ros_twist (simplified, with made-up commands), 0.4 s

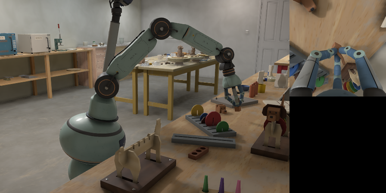R 611 48 86, 28 -13 -95, 77 -56 30, 5, tips 0 -10 145, 11 6 145, -9 4 145. Base. Camera 254 -1340 452, -8 97 -23, 100 8 0

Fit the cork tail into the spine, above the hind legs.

twist: {linear: {x: -0.129, y: -0.183, z: 0.078}, angular: {x: 0.03, y: -0.25, z: -0.35}}
gripper: {position: 0.000}
thumb: {thumb_x: 0.000, thumb_y: 0.000, thumb_z: 0.000}
index: {index_x: 0.000, index_y: 0.000, index_z: 0.000}
middle: {middle_x: 0.000, middle_y: 0.000, middle_z: 0.000}
cmd_vel: {linear: {x: 0.000, y: 0.000}, angular: {z: 0.000}}
